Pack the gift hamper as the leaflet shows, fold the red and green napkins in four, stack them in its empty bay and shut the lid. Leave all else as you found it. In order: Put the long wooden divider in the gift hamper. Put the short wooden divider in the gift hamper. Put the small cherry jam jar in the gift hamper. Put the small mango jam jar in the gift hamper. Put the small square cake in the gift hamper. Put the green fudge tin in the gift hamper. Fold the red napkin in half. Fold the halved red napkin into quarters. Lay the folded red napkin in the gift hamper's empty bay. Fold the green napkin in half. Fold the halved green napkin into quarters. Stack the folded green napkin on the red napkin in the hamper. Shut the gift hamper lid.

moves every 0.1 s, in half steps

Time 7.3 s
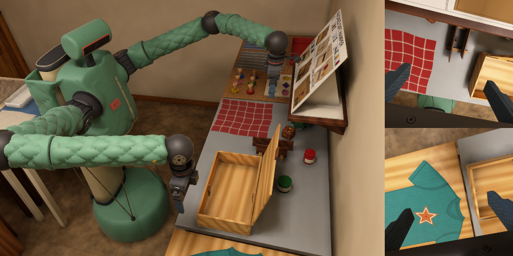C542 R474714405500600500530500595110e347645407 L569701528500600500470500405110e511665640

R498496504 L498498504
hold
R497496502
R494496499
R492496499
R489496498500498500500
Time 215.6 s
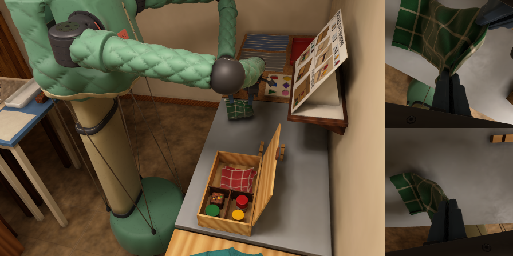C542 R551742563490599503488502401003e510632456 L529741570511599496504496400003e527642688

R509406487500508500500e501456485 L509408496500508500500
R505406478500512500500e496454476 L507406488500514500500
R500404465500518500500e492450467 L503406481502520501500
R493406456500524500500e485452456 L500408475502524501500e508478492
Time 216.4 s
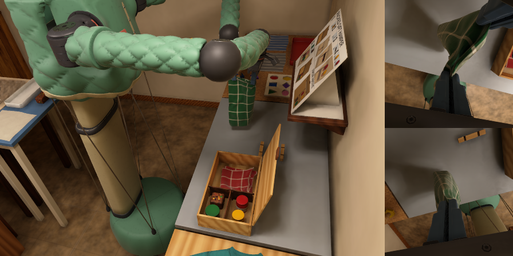C542 R551706550492599506462502407003e504607437 L531706562509599494477496403003e531623687

R487444429498532500500e468472444 L500444451500532500500
R486462425498532500500e465482443 L501462444500532500500
R484478417500534502500e460490438 L503478437500532500500
R482486412500536502500 L502486434500534500500
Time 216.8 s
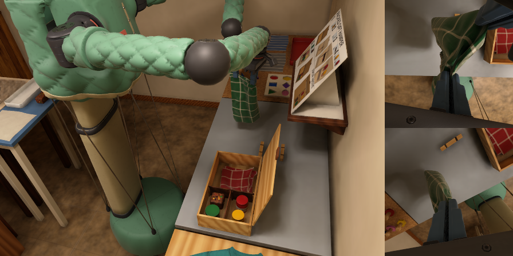C542 R549695535493600507441502419003e494601422 L532695551508599492454496411003e537617677

R479490408500536500500 L503490427500536500500
R478492409500536500500 L502492425500538500500
R478492409500538500500e448500439 L502492425500538500500
R478492413498536500500e449496445 L505492427500536498500
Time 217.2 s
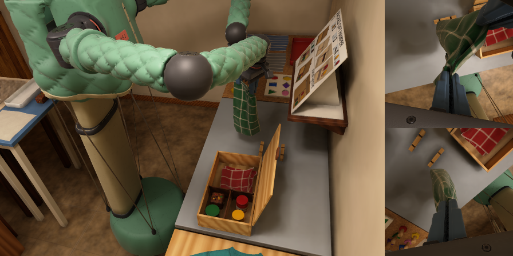C542 R544694513495599510419502441003e482599407 L534694534504599490429496429003e544616662

R479490413498536500500e445498444 L504492425500536500500
R477492415500536500500e443504446 L504494425500536500500
R478494417500536500500e442502448 L506494424500536500500
R478494417500536500500e443500454 L508492422498536500500
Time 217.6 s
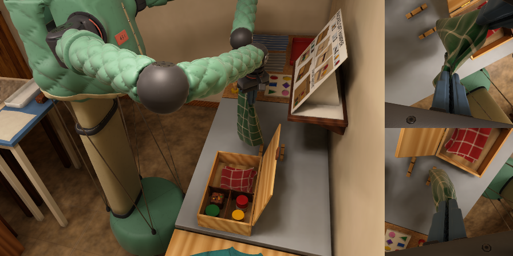C542 R540693495498599510406502465003e468598394 L535693517501599490413496451003e549615646

R478492417498538500500 L508492422498538499500
R478490421498536500500 L506492422500536498500
R479494423498534500500 L506494422500534500500
R482500426500534500500e451508469 L506498424500532500500e507506418
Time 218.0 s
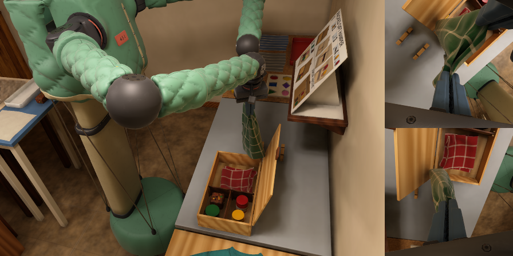C542 R536692477501599510400502492003e453597383 L537692499498599490403496477003e552616629

R488512433500526500500 L510512432498526499500
R496524443498516500500 L510526442498518499500
R507540451498508500500 L512542450
R512546458 L514546457500502500500
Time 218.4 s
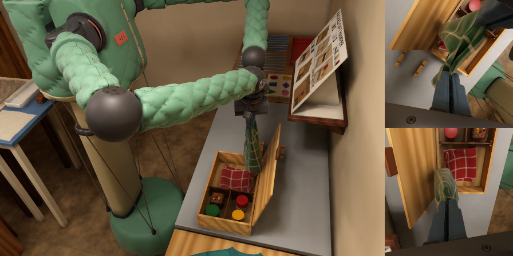C542 R535696464502599510400502506003e445600378 L539696486497599489401496491003e553619615

R506532476 L509532477
R500510492
hold
L495494505
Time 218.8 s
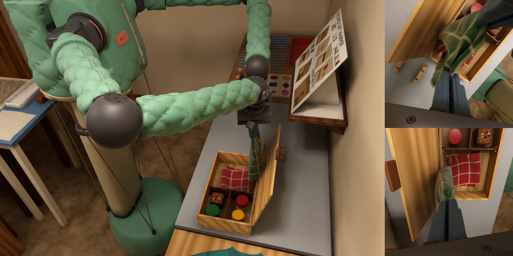C542 R536702459502599510400501506003e444603377 L541702482497599490401496491003e553622612

hold
hold
hold
hold
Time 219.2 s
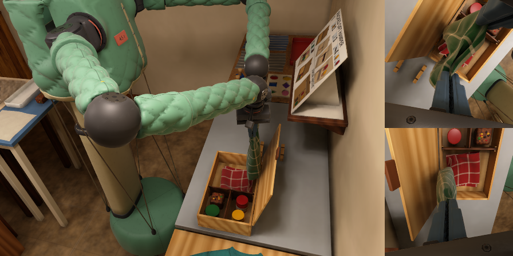C542 R536702459502599510400502506003e444603377 L541702482497599490401496491003e553622611

hold
hold
hold
hold
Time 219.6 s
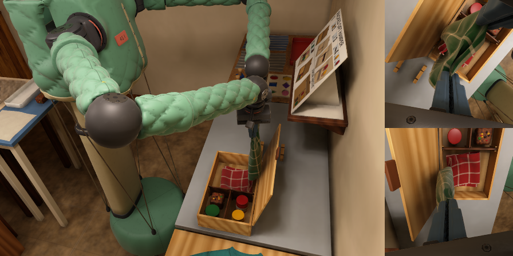C542 R536702459502599510400502506003e444603377 L541702481497599490401496491003e553622611

hold
hold
hold
hold
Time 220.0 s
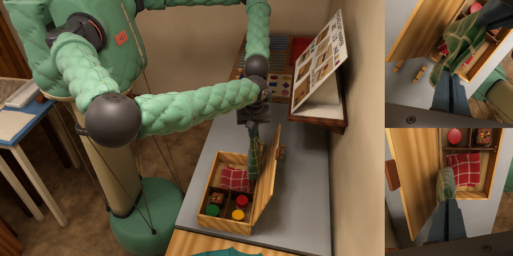C542 R536702459502599510400502506003e444603377 L541702482497599490401496491003e553622611

hold
hold
hold
hold
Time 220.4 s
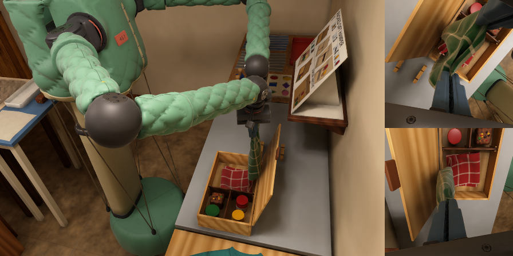C542 R536702459502599510400502506003e444603377 L541702482497599490401496491003e553622611

hold
R499524496e514512505 L499518496
R500550490e521524509 L500540490
R494556491e516534506 L494548491
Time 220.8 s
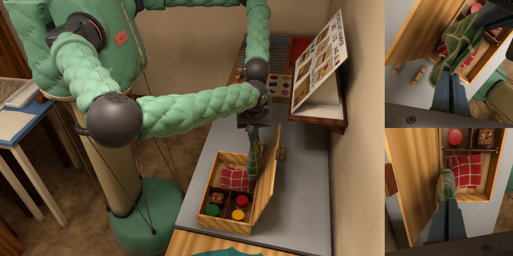C542 R536707458502599510400502506003e445605377 L541706480497599490401496491003e553624609

R483550496500502500500e506532501 L483544498
R467538506e502524500 L467534508
R452530516e497516497 L452526516
R443530520 L442530523
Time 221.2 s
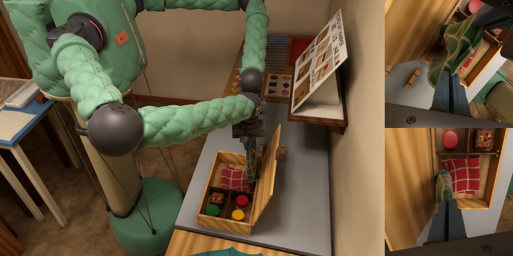C542 R530717458502599510400502507003e443609376 L535715481497599490401496491003e552629609

R441530521 L441530521
R443538520 L445538520
R445544518 L445542520
R447548517e500528500 L445546520
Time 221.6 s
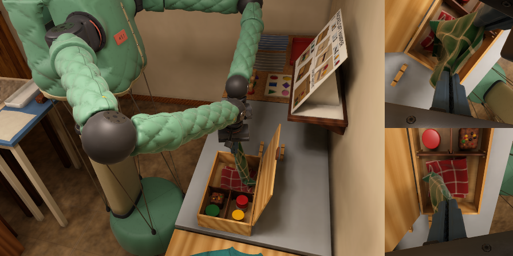C542 R520724462502599510400502507003e439614374 L524722484497599489401496491003e551634609

R443550518e500526500 L445550518
R443550518e500528500 L443552520
R443550520 L443552520
R443552520 L443550520
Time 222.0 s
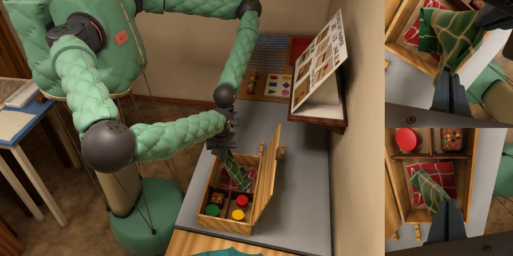C542 R506737466502599510400502507003e438619374 L511735488497599489401496491003e550642608

R443554520 L443552520
R445552518 L445552520
R449548517 L449548519
R467528510e494534501 L468528512
